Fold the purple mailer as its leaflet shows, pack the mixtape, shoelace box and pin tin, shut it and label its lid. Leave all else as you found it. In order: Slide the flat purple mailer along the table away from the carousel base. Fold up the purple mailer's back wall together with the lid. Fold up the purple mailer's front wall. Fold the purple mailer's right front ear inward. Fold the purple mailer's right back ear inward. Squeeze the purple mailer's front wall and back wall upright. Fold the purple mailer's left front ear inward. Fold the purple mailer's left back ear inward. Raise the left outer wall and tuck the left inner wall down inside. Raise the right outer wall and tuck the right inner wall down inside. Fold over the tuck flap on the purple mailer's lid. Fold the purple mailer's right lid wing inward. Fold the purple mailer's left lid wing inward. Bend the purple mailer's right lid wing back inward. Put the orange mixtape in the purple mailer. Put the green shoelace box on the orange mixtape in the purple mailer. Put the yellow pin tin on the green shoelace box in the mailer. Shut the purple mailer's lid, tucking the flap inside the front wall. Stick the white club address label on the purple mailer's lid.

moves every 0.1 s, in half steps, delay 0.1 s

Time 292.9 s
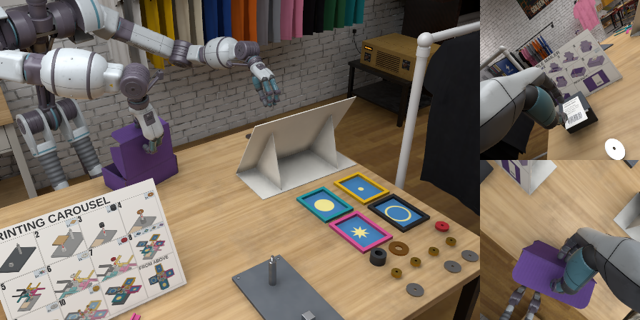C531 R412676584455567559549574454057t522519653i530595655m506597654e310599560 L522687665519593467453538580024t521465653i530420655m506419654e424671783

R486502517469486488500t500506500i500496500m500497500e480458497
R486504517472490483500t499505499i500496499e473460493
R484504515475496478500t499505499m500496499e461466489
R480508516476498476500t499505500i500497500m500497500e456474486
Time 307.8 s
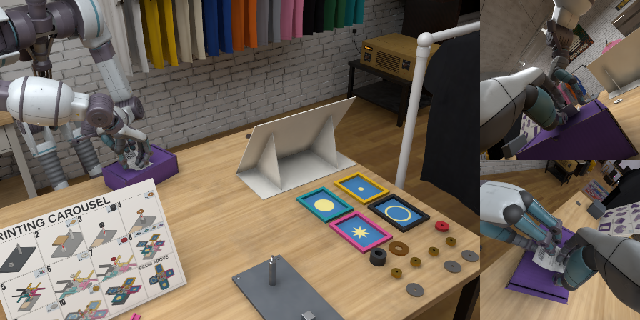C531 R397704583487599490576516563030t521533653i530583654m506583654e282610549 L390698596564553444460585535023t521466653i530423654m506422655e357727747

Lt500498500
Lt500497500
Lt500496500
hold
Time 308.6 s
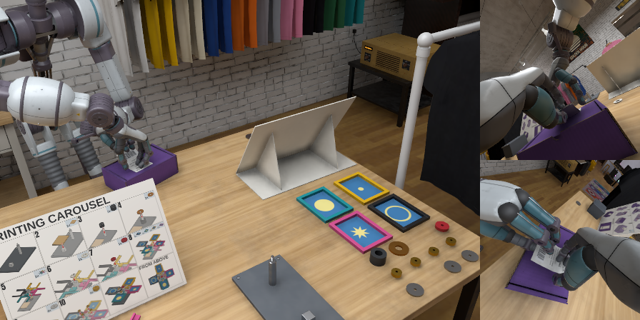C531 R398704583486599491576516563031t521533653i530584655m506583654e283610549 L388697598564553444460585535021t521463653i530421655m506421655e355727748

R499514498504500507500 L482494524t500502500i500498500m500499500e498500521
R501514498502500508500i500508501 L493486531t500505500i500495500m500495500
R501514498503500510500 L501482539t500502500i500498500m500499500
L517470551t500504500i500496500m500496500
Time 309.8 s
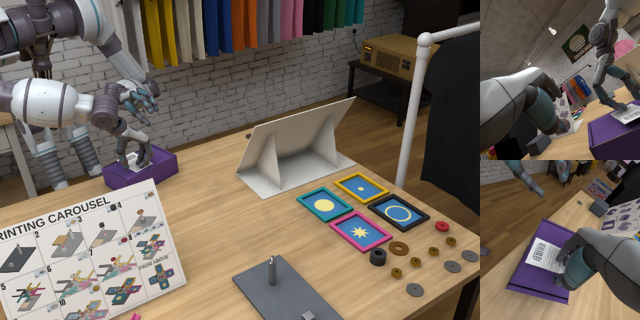C531 R398704583481598495575518563030t521533653i530584655m506582654e285611550 L410679636563553444460585535059t521482653i530402655m506402655e376713784

L515494514e509490516
R498514499501500502500i500505501m500504502 Le498504499
hold
Rm499505502
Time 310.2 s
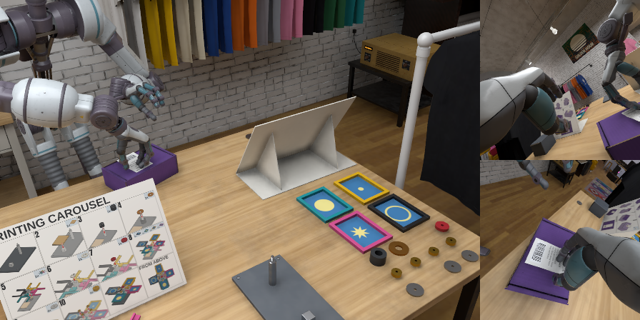C531 R398704583482598495575517563030t521533653i530584655m506582654e285611550 L412678638564553444460585535060t521482653i530402655m506402655e378712786

hold
Rm499505503
Ri501504501m500506503 L503504497
hold
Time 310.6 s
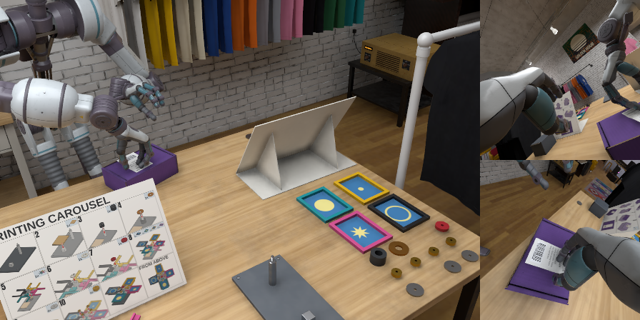C531 R398704583482598495575517563030t521533653i530584655m506582654e285611550 L412678638564553444460585535060t521482653i530402655m506402655e377712786

hold
Rm500507503
Ri500503501
R498508499
R496498501m499508503
R492486507499500502500i500502500
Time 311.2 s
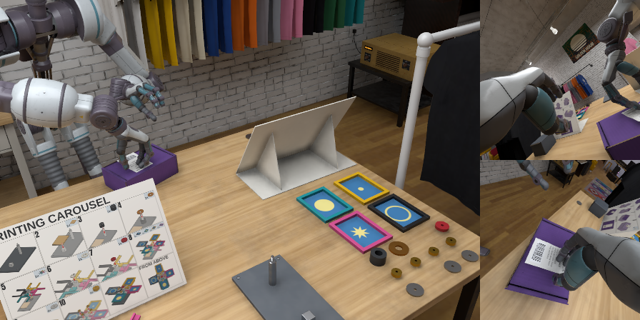C531 R398703583481598495575518563031t521533653i530586655m506583655e285611550 L412678637564553444460585535060t521482653i530402655m506402655e377712786

R482476516496500501500i500498499e484474496
R470474526495500497500i500497499m500499499e474470495
R462480532494498495500i500497499m501495498e467474495
R460492535i500498500m501495498e469482495
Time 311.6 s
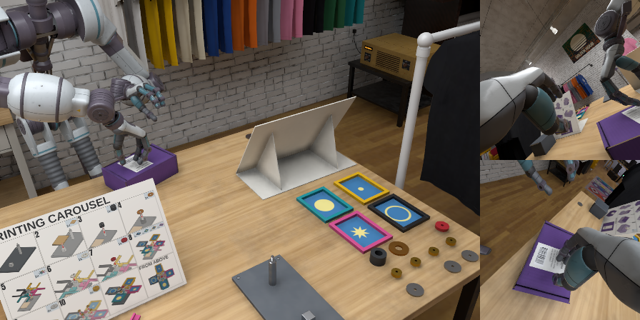C531 R393699587482598492576519563033t521533653i530585655m505588656e280605549 L412678637564553444460585535060t521482653i530402655m506402655e377712786

R463506532
R474516524
R485518513m500499500
R492526509
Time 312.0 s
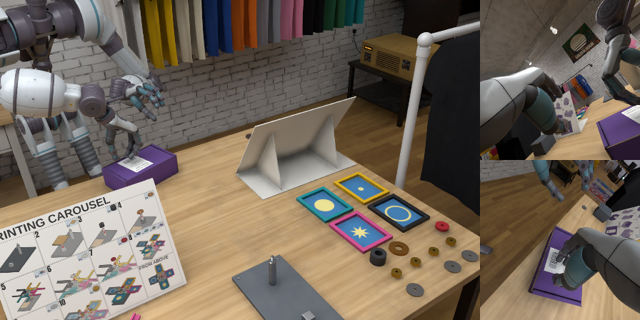C531 R387700592483598491575519563031t521533653i530583655m506584655e276605548 L412678637564553444460585535060t521482653i530402655m506402655e378712786

R497528503
R500520500
R500510500
R500504500
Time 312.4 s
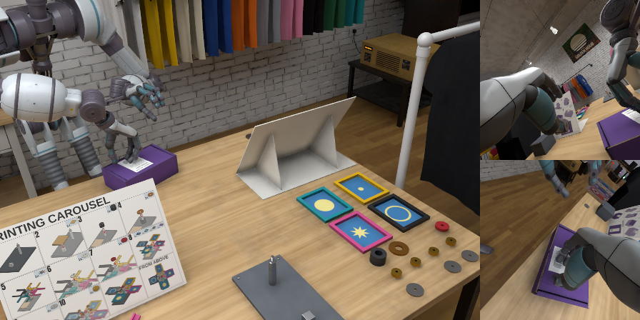C531 R386704593483598491575519563030t521533653i530583655m506583654e276607548 L412678637564553444460585535060t521482653i530402655m506402655e378712786

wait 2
R500506500m499501500
R500510500
R499512498i500501500
R498514499m500502501
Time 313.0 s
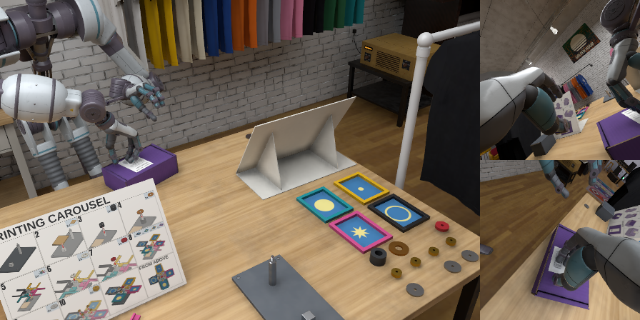C531 R386704593484598491575518563029t521533653i530582654m505582654e276608548 L412678637564553444460585535060t521482653i530402655m506402655e377712786

R498514499i500503500m500503501
R497516497
R497516497499500502500i500504501m500504502
hold
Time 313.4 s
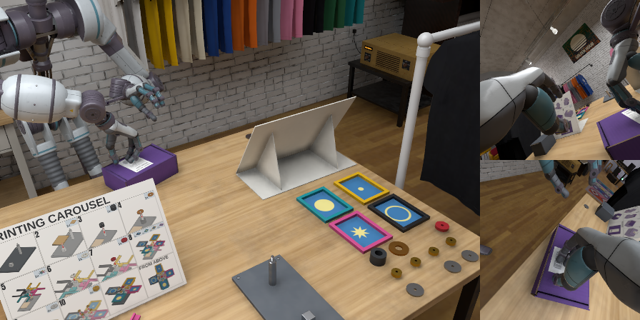C531 R386705593484598491576518563028t521533653i530581653m505581653e276608548 L412678638564553444460585535060t521482653i530402655m506402655e377712786

Rm500505503
Ri500505502
Rm501506503
Ri500506502
hold
R497504497t500496500i500510501m500511502
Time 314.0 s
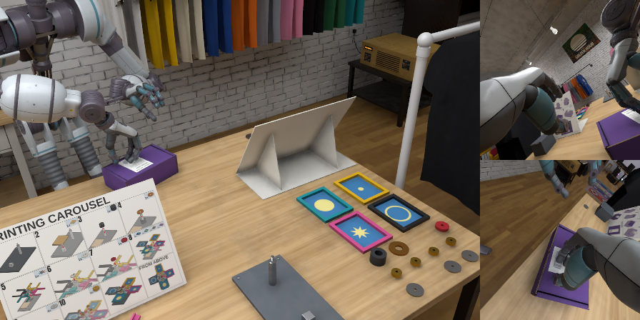C531 R386704593484598491576518563029t521533653i530582654m506582654e276608548 L412678638564553444460585535060t521482653i530402655m506402655e377712786

R494480495t500493500i500515501m500516502
R485456490t500490500i500519500m500519501
R468440478t500489500i500511499m500513499e455466497
R446442464t500489500i500506499m500506499e432468495
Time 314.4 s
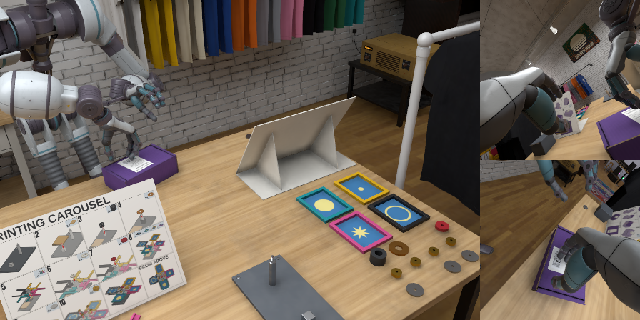C531 R383697590483598491575519563057t521523653i530600655m506601655e270604547 L413678637564553444460585535060t521482653i530402655m506402655e378712786

R428446454t500489500i500505500m500504499e415478496
R420456447t500488500i500507500m500506500e403488497
R420460442e402490502
R419468438e404496506
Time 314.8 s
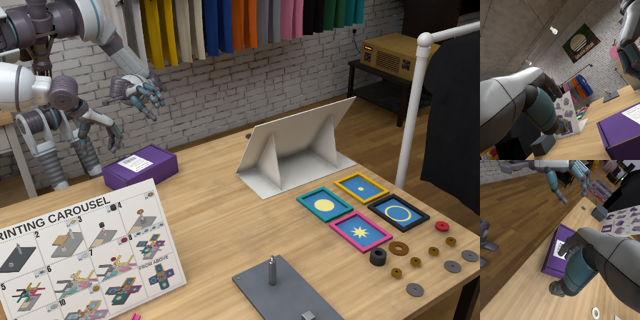C531 R366686580484598491576518563078t521509653i530607654m506607655e250601547 L412678637564553444460585535060t521482653i530402655m506402655e377712786

R417470437e405500509
R416474435e408502513
R416476435e411504516
R435482448e437502514
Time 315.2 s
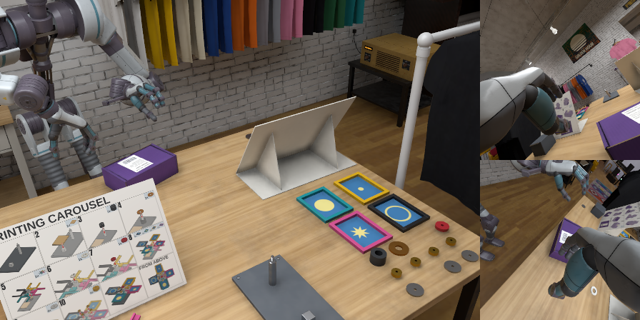C531 R351681568484598491576518563080t521508653i530608654m506608655e235601549 L412678637564553444460585535060t521482653i530402655m506402655e377712786

R467492474e469504507
Re498500501
hold
hold
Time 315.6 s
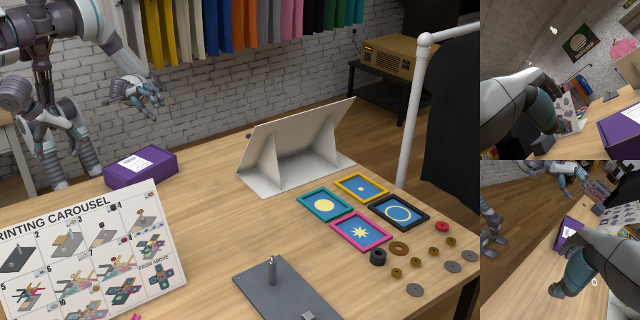C531 R345679563483598491575519563080t521508653i530608654m506608655e226601551 L412678637564553444460585535060t521482653i530402655m506402655e377712786

hold
hold
hold
hold
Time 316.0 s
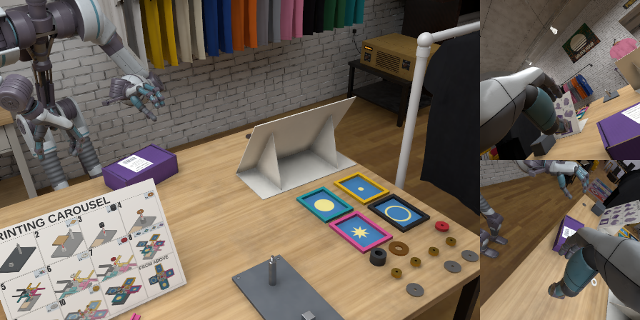C531 R344679563483598491575519563080t521508653i530608654m506608655e226601551 L412678637564553444460585535060t521482653i530402655m506402655e377712786

hold
hold
hold
hold
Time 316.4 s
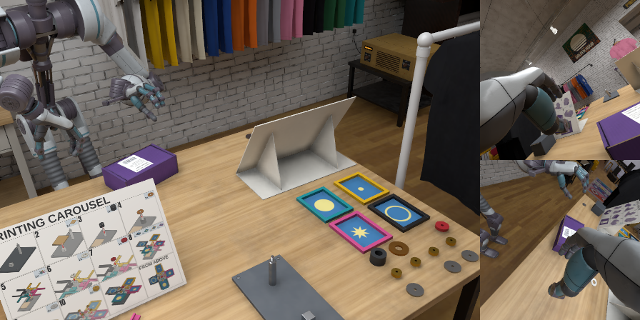C531 R345679563483598491575519563080t521508653i530608654m506608655e226601551 L412678637564553444460585535060t521482653i530402655m506402655e377712786

hold
hold
hold
hold
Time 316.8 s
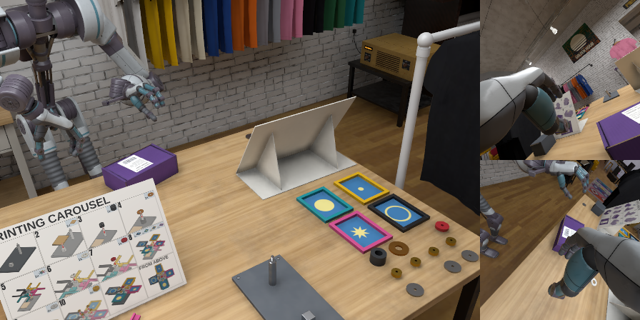C531 R345679563483598491575519563080t521508653i530608654m506608655e226601551 L412678637564553444460585535060t521482653i530402655m506402655e377712786

done
